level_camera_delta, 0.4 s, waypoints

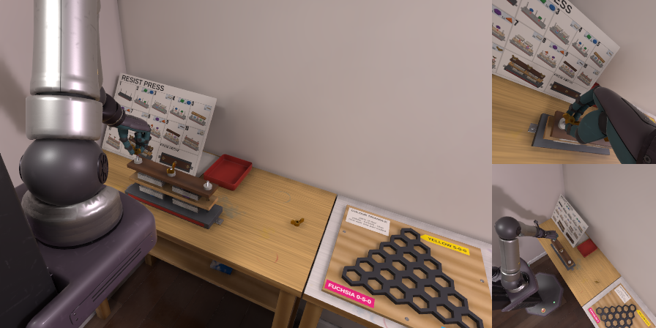R -292 534 833, 0 100 1, 65 -1 76, 10, tips 15 33 125, 24 58 126, 6 58 126, -10 43 56, -22 42 51. Base. Camera 700, 5 56 83, 100 -8 0

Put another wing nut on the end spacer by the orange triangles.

R500510500500500500490t501511497i499494498m500495498r500499501l501500500 B500500500
